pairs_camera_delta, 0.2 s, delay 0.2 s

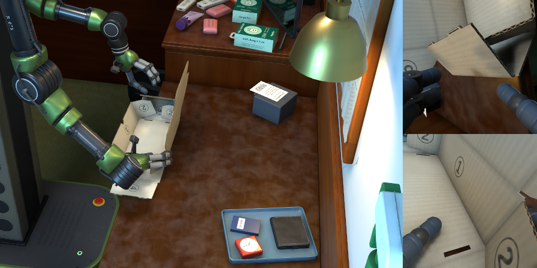R -134 70 1909, 59 -15 79, 81 5 -59, 60, tips 0 -39 146, 12 38 147, -12 38 147. L -179 -168 2083, 66 74 11, -55 38 74, 58, tips 0 37 145, 12 -37 146, -12 -37 146. Base. Camera 1955, 4 -79 -61

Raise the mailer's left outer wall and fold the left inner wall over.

R: position x=-2 y=+9 z=+4 rotation rx=-2.3 ry=+0.5 rz=-0.6 grip=+4 thumb thumb_x=+0 thumb_y=-7 thumb_z=+0 index index_x=+0 index_y=-5 index_z=-1 middle middle_x=+0 middle_y=+0 middle_z=+0 | L: position x=-34 y=+15 z=+5 rotation rx=-2.7 ry=-18.0 rz=-9.4 grip=+7 thumb thumb_x=+0 thumb_y=+3 thumb_z=+0 index index_x=+0 index_y=-3 index_z=+0 middle middle_x=+0 middle_y=-3 middle_z=+0 | base forward=+0 left=+0 turn_left=+0.0
